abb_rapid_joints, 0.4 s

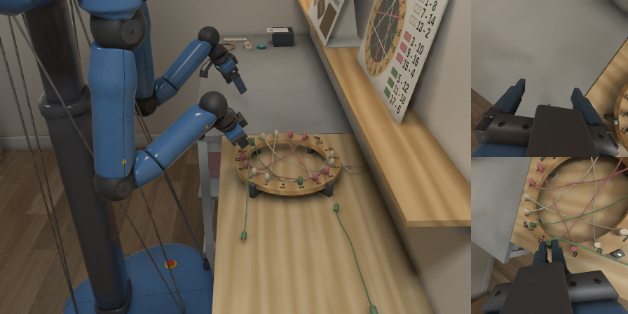R joints -33 -17 132 10 -79 19, 361 16 883, 39 47 -79, 35 -87 -34, 13. L joints 34 -10 134 4 -97 -11, 388 403 904, 42 20 -89, 37 -93 -3, 94. Torso joints 651. Base. Camera 215 -1175 1578, 9 84 -53, 99 -12 -2
T_ROB_R: MoveAbsJ [-33.3,-17.2,132.4,10.4,-78.7,18.8], vmax, fine, tool0;
T_ROB_R: g_MoveTo 12.8;
T_ROB_L: MoveAbsJ [34.0,-9.7,134.3,4.2,-97.1,-11.3], vmax, fine, tool0;
T_ROB_L: g_MoveTo 94.0;
Set_torso [651.4];
Set_base [0.0,0.0,0.0];

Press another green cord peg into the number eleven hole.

T_ROB_R: MoveAbsJ [-42.3,-16.2,124.2,3.7,-63.8,-0.8], vmax, fine, tool0;
T_ROB_R: g_MoveTo 0.0;
Set_base [-0.1,0.0,0.0];
